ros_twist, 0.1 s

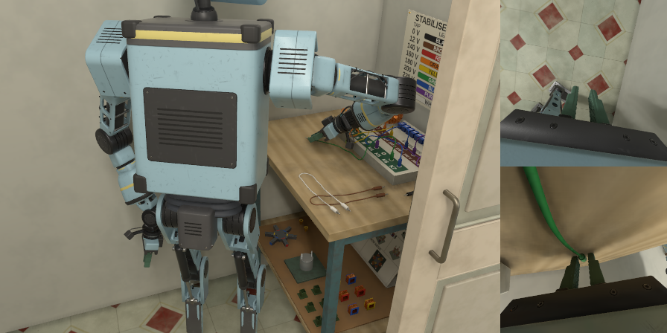R 443 -279 835, 28 74 -62, -94 35 0, 17. L 34 288 473, -15 21 -97, 88 47 -4, 20. Base. Camera -1183 -372 1682, 84 18 -52, 20 -98 -2

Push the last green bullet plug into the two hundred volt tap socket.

right_twist: {linear: {x: 0.000, y: 0.000, z: 0.000}, angular: {x: 0.00, y: 0.00, z: 0.00}}
right_gripper: {position: 0.000}
left_twist: {linear: {x: 0.000, y: 0.000, z: 0.000}, angular: {x: 0.00, y: 0.00, z: 0.00}}
left_gripper: {position: 0.020}
cmd_vel: {linear: {x: 0.000, y: 0.000}, angular: {z: 0.00}}
